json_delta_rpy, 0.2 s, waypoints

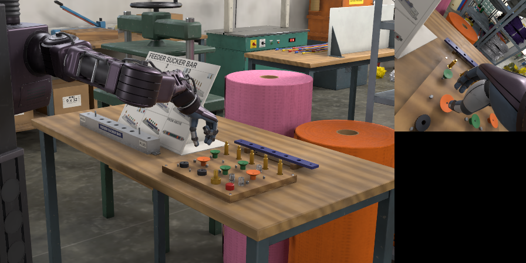R 320 -431 89, 0 1 -100, 89 -45 0, 24, tips 13 21 105, 20 57 105, 6 57 106, -9 34 56, -18 33 50. Base. Camera -1039 -1154 550, 85 46 -27, 48 -88 0

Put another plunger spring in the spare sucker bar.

{"arm": {"position": {"x": -30.4, "y": -49.1, "z": -1.3}, "rotation": {"roll": -0.2, "pitch": 0.4, "yaw": -2.5}, "thumb": {"thumb_x": 0.0, "thumb_y": 0.1, "thumb_z": 0.0}, "index": {"index_x": 0.0, "index_y": -0.1, "index_z": 0.0}, "middle": {"middle_x": 0.0, "middle_y": -0.1, "middle_z": 0.0}, "ring": {"ring_x": 0.0, "ring_y": 0.0, "ring_z": 0.2}, "little": {"little_x": 0.2, "little_y": 0.0, "little_z": 0.0}}, "base": {"forward": -0.1, "left": -0.1, "turn_left": 0.0}}
